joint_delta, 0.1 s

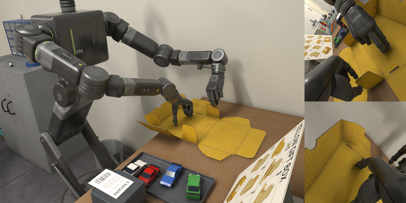R joints 65 -3 -94 59 77 -37 -27, 469 180 819, 15 0 -99, 9 100 1, 96, tips 15 -8 123, 23 105 124, 6 109 125, -10 40 67, -21 39 60. L joints 50 28 -20 51 71 -86 -97, 583 294 880, 24 -1 -97, 0 100 -1, 8, tips 15 -30 125, 15 -63 125, 6 -43 74, -10 -40 66, -21 -39 60. Torso joints 356. Base. Camera 970 -731 1390, -54 73 -41, 82 57 -5

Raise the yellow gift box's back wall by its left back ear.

R503505498512492499516500t500496500i500501500m500499500r500500500l500500500 L494492497470497518467501t500500500i500500500m500500500r500500501l501500500 B500500500
